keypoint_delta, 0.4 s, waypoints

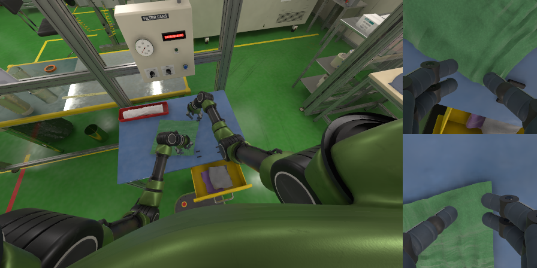R -47 830 566, 0 100 2, 98 0 -18, 25, tips 0 -22 145, 12 21 147, -12 20 147. L -106 831 325, 0 100 0, 88 0 48, 26, tips 0 23 146, 12 -21 147, -12 -20 148. Base. Camera 1690, 0 88 47, 100 0 0

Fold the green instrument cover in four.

R503495467477500488518499538t500491500i500511499m500510499 L443492531508500527492499475t500510500i500489499m500490499 B500500500
